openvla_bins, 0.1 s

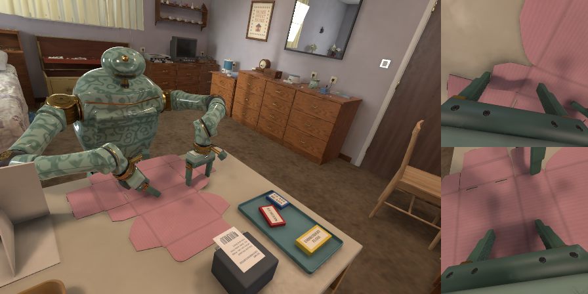R -251 144 833, 40 53 75, 65 42 -64, 80. L -86 120 894, -16 89 43, -65 24 -72, 93. Base. Camera 550, 13 -89 -45

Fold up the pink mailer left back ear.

128 128 128 128 128 128 185 126 124 123 128 128 128 209 128 128 128
